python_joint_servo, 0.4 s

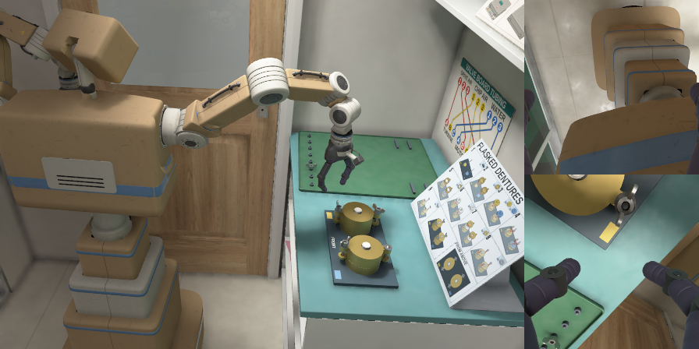R joints 30 141 -70 89 -60 43 -67, 20 -695 137, 0 -1 -100, -59 81 0, 52, tips 0 -35 146, 0 34 147. L joints 139 19 -80 140 -65 45 -45, 185 130 172, 0 0 -100, 0 -100 0, 126, tips 0 75 146, 0 -74 147. Torso joints 433. Base. Camera -1046 -526 895, 82 3 -57, 7 -100 4
right.servo_j([0.520, 2.456, -1.219, 1.551, -1.054, 0.759, -1.169])
right.gripper.move(0.052)
right.move_thumb(0.000, -0.035, 0.146)
right.move_index(0.000, 0.034, 0.147)
left.servo_j([2.427, 0.336, -1.403, 2.442, -1.131, 0.792, -0.780])
left.gripper.move(0.126)
left.move_thumb(0.000, 0.075, 0.146)
left.move_index(0.000, -0.074, 0.147)
torso.move(0.433)
base.move(0.000, 0.000, 0.000)

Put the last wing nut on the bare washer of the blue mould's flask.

right.servo_j([0.421, 2.318, -0.913, 1.595, -1.134, 0.670, -0.707])
right.move_thumb(0.000, -0.034, 0.146)
right.move_index(0.000, 0.035, 0.147)
left.servo_j([2.427, 0.336, -1.402, 2.443, -1.130, 0.792, -0.779])
